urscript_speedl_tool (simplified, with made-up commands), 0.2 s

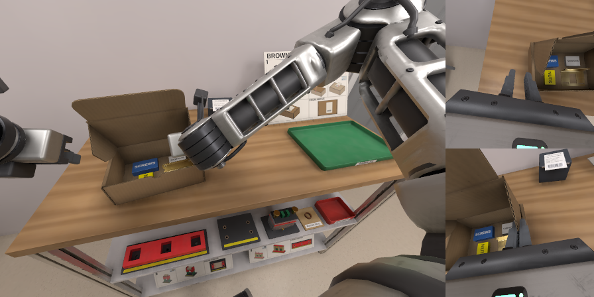R -81 260 349, -27 55 79, 95 1 31, 2. L -328 230 241, -18 80 58, 98 12 14, 20. Base. Head -22 40. Camera 1234, 0 64 77, 100 0 0

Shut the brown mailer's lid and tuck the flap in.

right: speedl(in_tool([0.000, 0.000, 0.000, 0.00, 0.00, 0.00]), a=5)
right: rq_move(255)
left: speedl(in_tool([0.150, -0.062, -0.092, -0.29, -0.55, 1.49]), a=5)
left: rq_move(115)
set_base([0.000, 0.000, 0.00])
set_head([0.00, 0.00])
